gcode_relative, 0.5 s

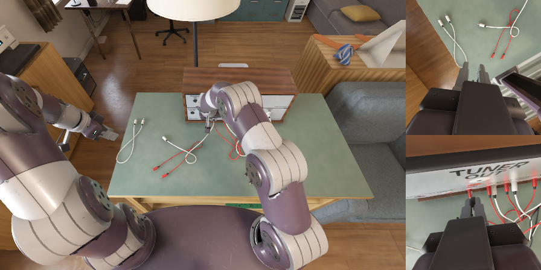R 618 -52 84, 41 -19 -89, -1 -98 21, 11. L 417 337 235, 29 -25 -92, -65 -76 0, 24. Base. Head 0 55. Camera 41 1 787, 56 0 -83, 0 -100 0

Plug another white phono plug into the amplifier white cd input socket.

T1 G91 G1 X8.8 Y-0.7 Z-0.3 A0.0 B0.0 C0.0 S0.0
